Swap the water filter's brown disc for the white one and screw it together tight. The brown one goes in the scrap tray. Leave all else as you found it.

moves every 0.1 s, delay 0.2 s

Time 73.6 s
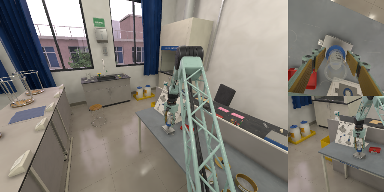C525 R572680473500600500423500564070e562511391

R500500500500459500500
R500501500500458500500
R500500500500458500500
R500499500500459500500
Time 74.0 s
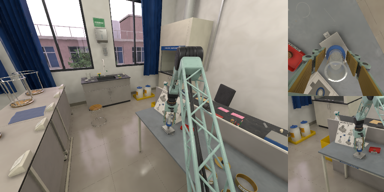C525 R572680473500600500401500515070e562511391

R500500500500459500500
R500500500500458500500
R500500500500458500500
R500500500500458500500
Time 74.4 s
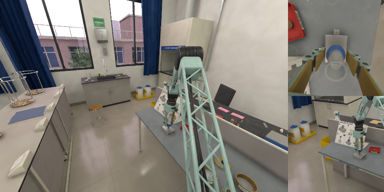C525 R572680473500600500411500455070e562511391

R500500500500458500500
R500500500500458500500
R500500500500459500500
R500500500500459500500
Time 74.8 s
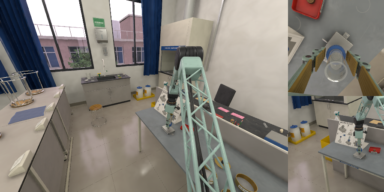C525 R572680473500600500454500411070e562511391

R500500500500458500500
R500500500500458500500
R500500500500458500500
R500500500500458500500
